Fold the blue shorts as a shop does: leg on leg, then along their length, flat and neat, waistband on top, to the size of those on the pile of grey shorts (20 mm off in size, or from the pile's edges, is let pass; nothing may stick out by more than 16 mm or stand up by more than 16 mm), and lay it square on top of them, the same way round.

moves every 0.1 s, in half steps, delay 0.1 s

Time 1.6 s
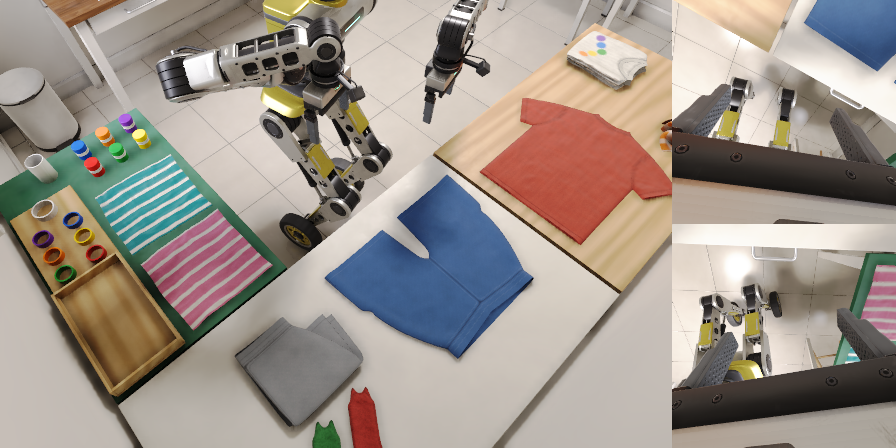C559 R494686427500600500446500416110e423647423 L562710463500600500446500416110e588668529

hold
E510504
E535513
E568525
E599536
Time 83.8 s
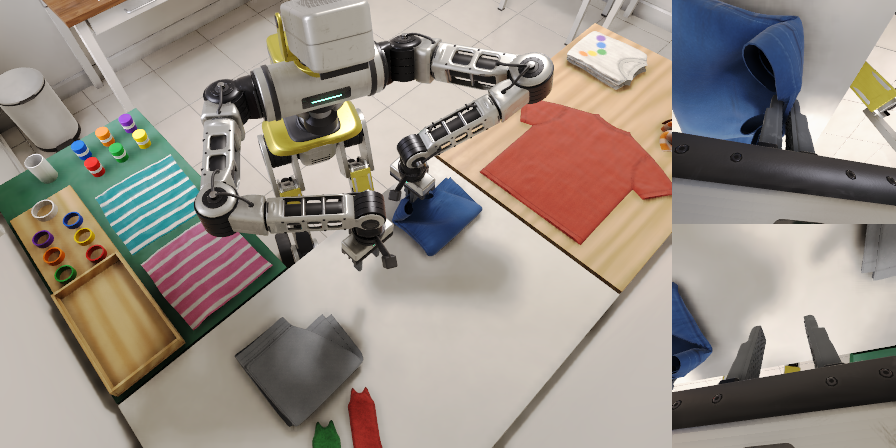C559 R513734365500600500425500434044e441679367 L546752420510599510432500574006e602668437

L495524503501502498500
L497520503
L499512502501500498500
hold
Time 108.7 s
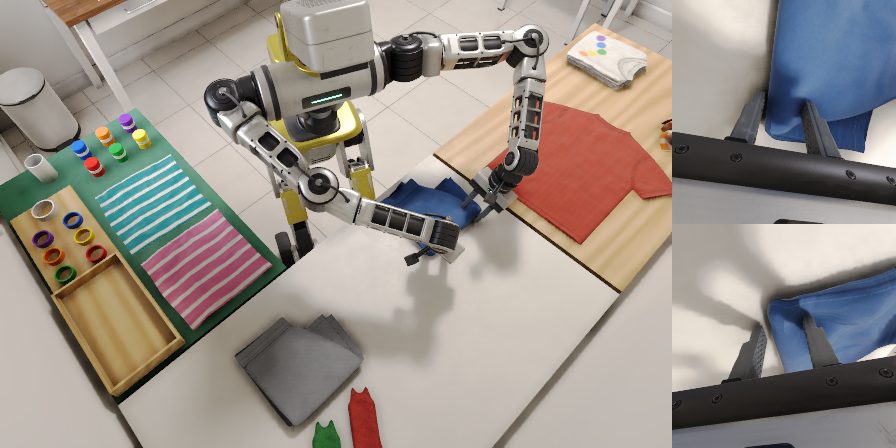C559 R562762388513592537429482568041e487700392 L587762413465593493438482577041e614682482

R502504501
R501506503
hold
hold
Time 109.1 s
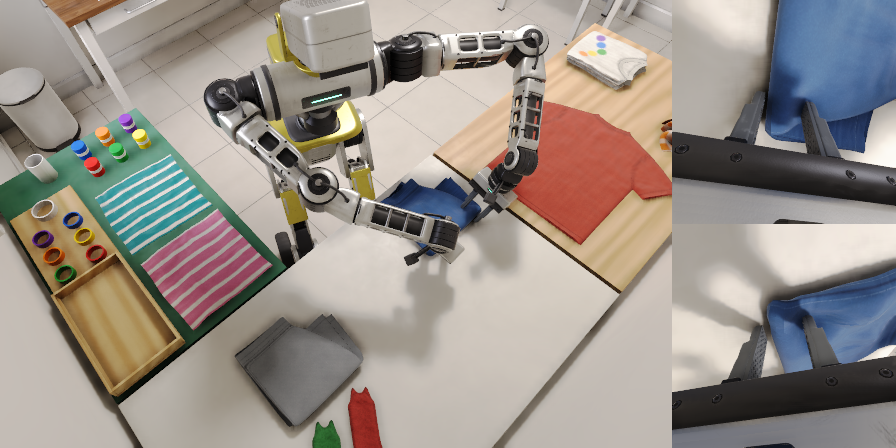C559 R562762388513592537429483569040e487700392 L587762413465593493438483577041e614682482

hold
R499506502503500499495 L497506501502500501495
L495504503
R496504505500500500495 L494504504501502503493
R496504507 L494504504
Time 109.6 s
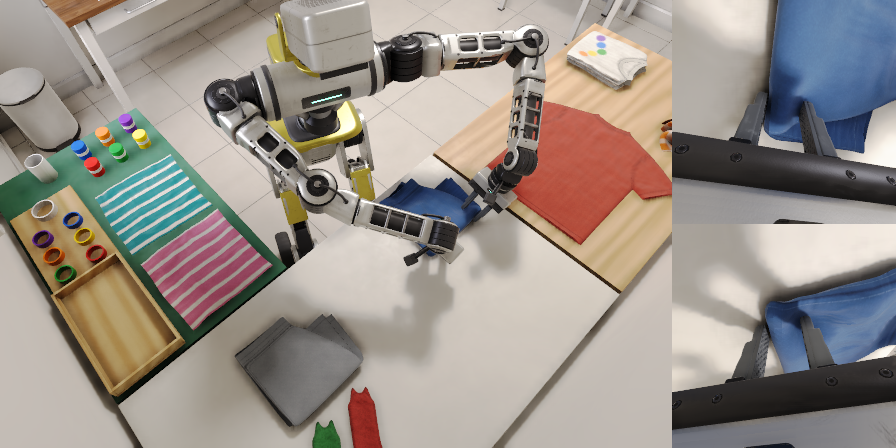C559 R561762388514592538429483569035e487700391 L587762413465594493438482576036e614682482

R496504505500500500493 L496502505500500500496
R496504505 L494504506
R494504504502500501495 L496504505500500500494
R494504504 L496504505
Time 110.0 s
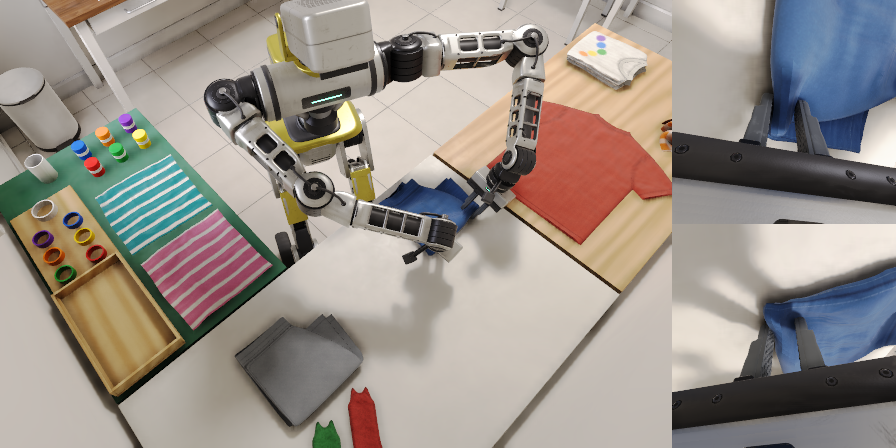C559 R561762390514592537429483569024e485701389 L586762414465593493439482577026e614682483

R496506505499500502494 L496506505500500500494
R496506505 L496504507
R494506504500500500492 L495506509502500501492
R492506504500500500492 L496506507502500501492
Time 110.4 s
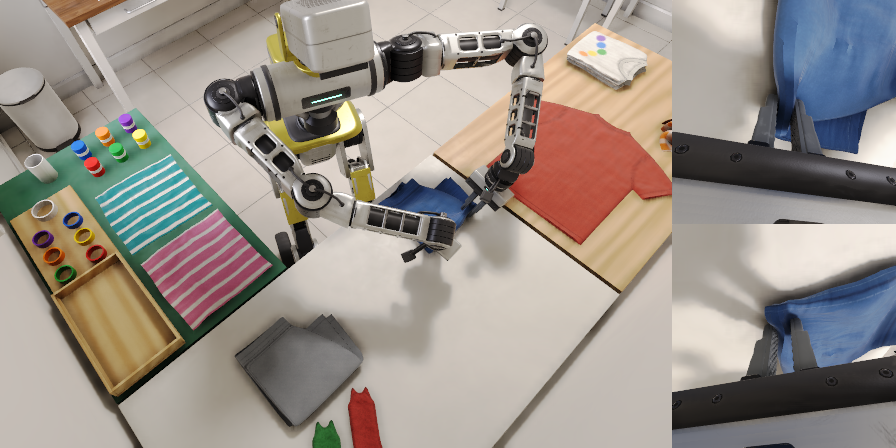C559 R560761391514592537429482569015e484701389 L585762415465593493439482577016e614682484

R494510500499500502495 L496506507502500501494
R496510501499500502495 L498506506500500500494
R497510497 L499508504500500500495
hold
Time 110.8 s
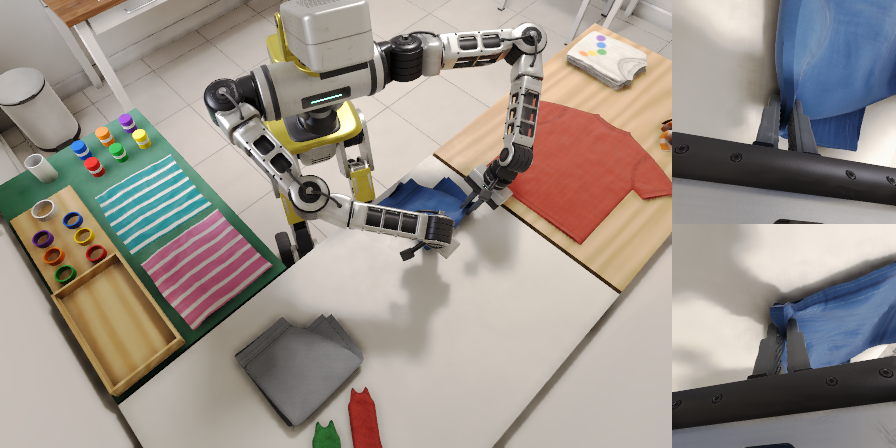C559 R559761392514591538429483568007e482701387 L584761415464593493438482577010e614682485

R497510497
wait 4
R496502499 L499500504
R494494500 L498490506503502499500
R494484500 L497482508
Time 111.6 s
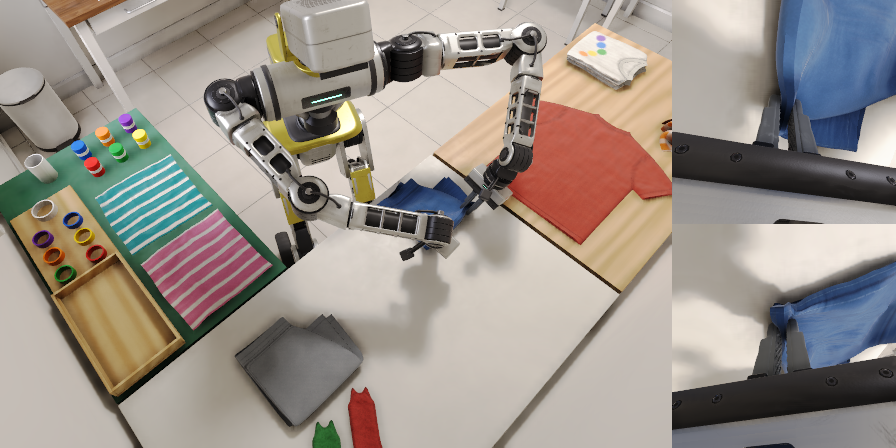C559 R559760392514591538429483568007e482701387 L584761416464593493438482577010e614682485

R493474502499500502500 L498472506
R491468503 L496466505
R490464505 L495462509
R489460507498502499500 L494460511501500498500
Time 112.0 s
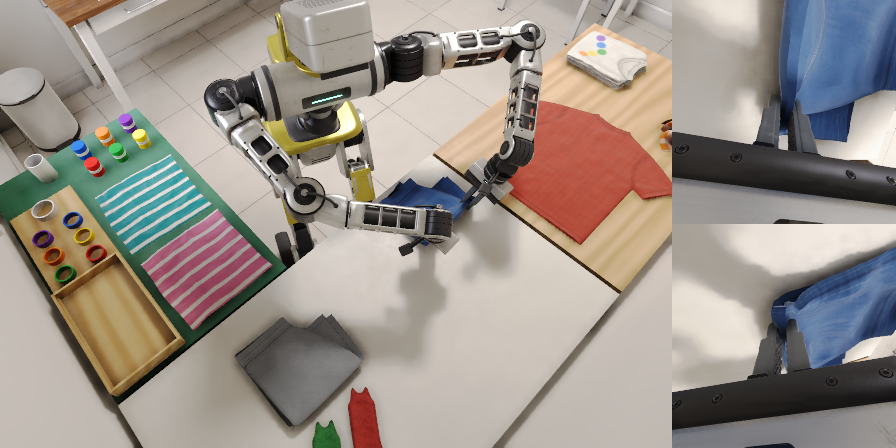C559 R558755392513592537429483568007e480699384 L583756417465593494439482577010e613682488

R489456509496502499500 L492456510499498497500
R488454511495502496500 L492454512497498497500
R487452513495504496500 L491452514496498494500
R487448513497504497500 L489450515496498494500
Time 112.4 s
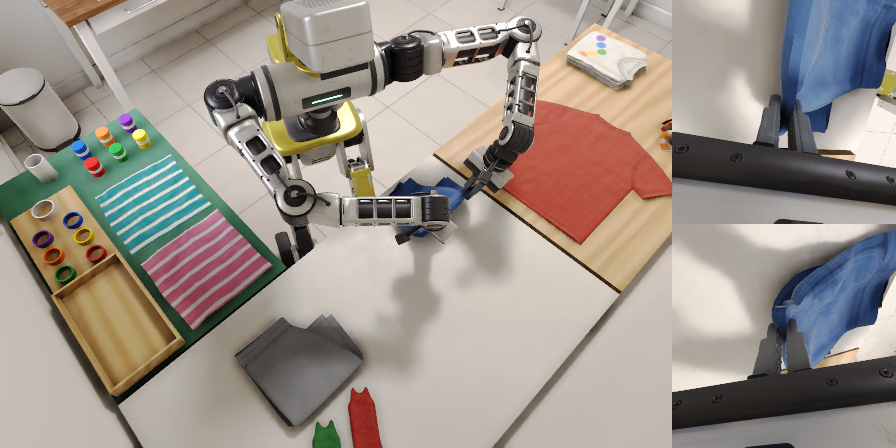C559 R556746395515592535430486570007e475695380 L581746419466594492438484577010e612683493

R485446512497502497500 L487448515495498496500
R485446512495502496500 L487446515495498496500
R485446512493504496500 L487444513496498494500
R486446510493504496500 L488444511494498494500
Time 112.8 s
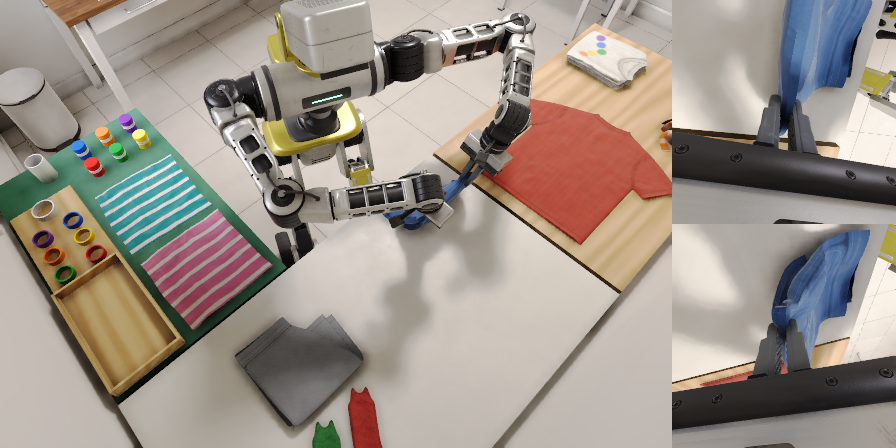C559 R553734398520593531431491572007e470688376 L578734422471595487436490576010e610684500

R487444508493504496500 L488446511494498494500
R489446509492502497500 L488448511494498494500
R489448507492502497500 L489450509495498496500
R488452504492504497500 L487452506495498496500
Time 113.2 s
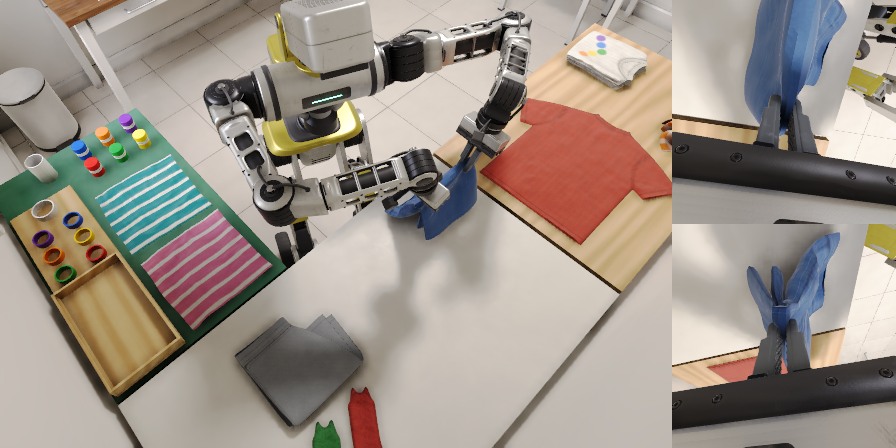C559 R550723400523594526432496573007e468683374 L576723424475595483434497575010e610684502

R486456504494504498500 L487456502495498496500
R484460499494502498500 L486460497495498496500
R484464492494500498500 L484466492497498497500
R483468488494502498500 L483470488497498497500
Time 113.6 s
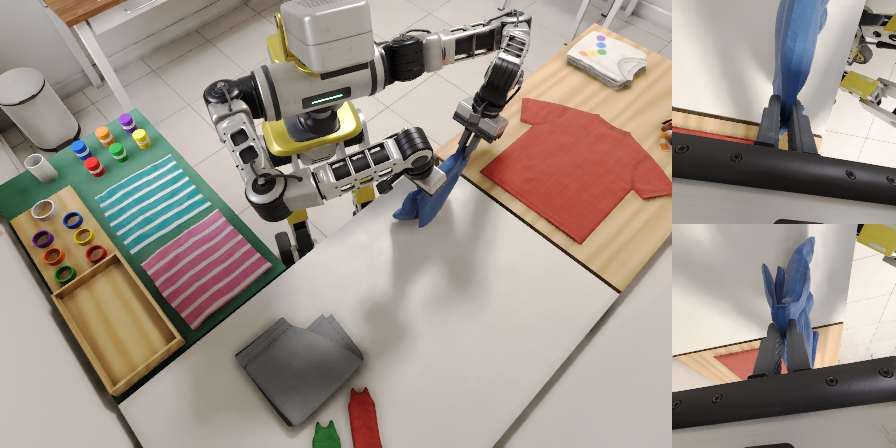C559 R548714401525595520434501575007e465677373 L573714425478595479433501574010e610683500

R484474486496502501500 L484474486
R487478487 L487478489498500499500
R491484491498500499500 L490484492498500499500
R493490496 L493490496
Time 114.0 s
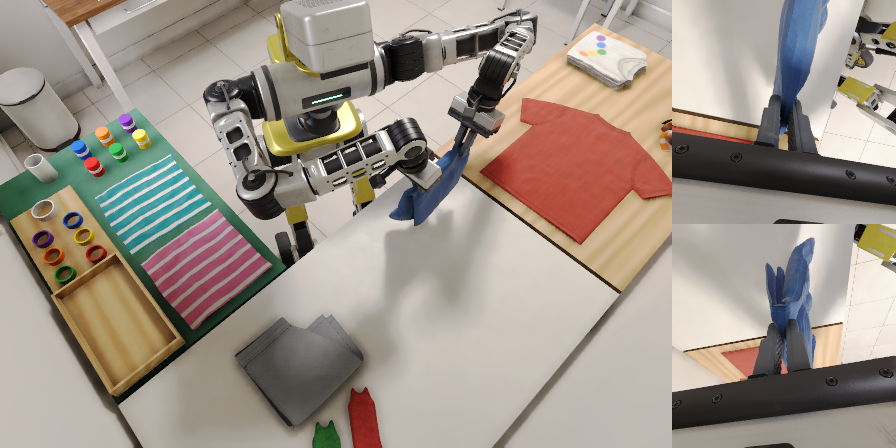C559 R544708398525595517434504575007e462673373 L569708422480595477432504573010e612680495

hold
hold
hold
hold
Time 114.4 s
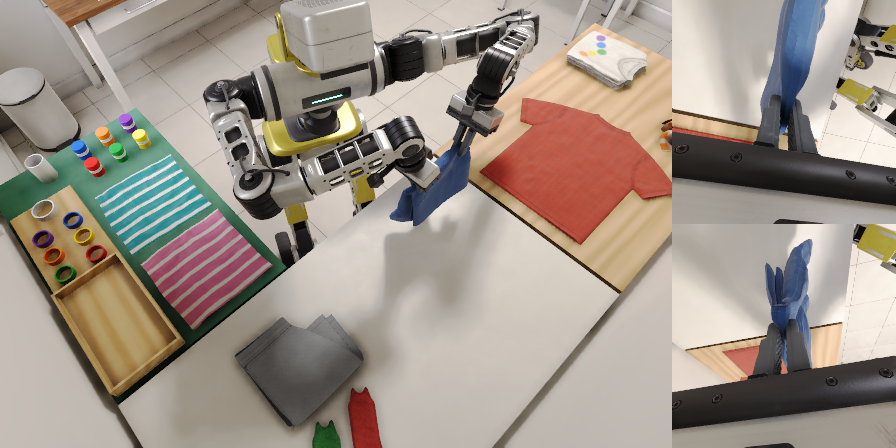C559 R543707397526595517434504575007e461673372 L569707422480595477432504573010e612679494

hold
hold
hold
hold
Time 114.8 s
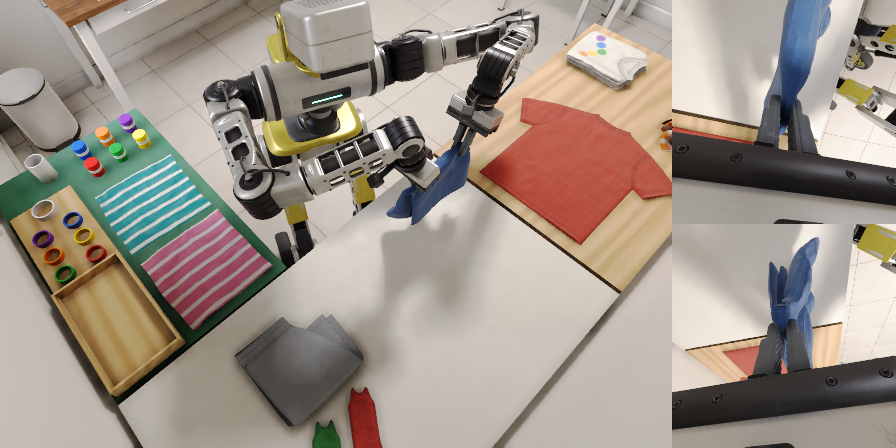C559 R543707398526595517434504575007e461673372 L569707422480595477432504573010e612679494

hold
hold
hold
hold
